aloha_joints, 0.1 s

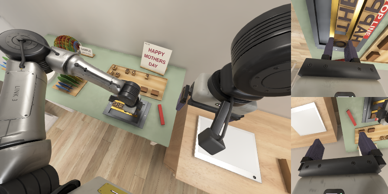R joints 117 31 -85 120 120 -95 91, 360 -79 319, 0 0 -100, 0 100 0, 94. L joints 105 39 -120 130 86 -67 -1, 381 152 59, 0 0 -100, 100 2 0, 31. Torso joints 296. Camera 220 23 566, 44 17 -88, 36 -93 0
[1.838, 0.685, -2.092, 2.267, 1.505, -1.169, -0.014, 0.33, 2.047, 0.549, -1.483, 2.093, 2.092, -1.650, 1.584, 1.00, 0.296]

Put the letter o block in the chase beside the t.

[1.807, 0.673, -2.106, 2.252, 1.472, -1.161, -0.015, 0.27, 2.047, 0.549, -1.483, 2.093, 2.092, -1.650, 1.584, 1.00, 0.296]
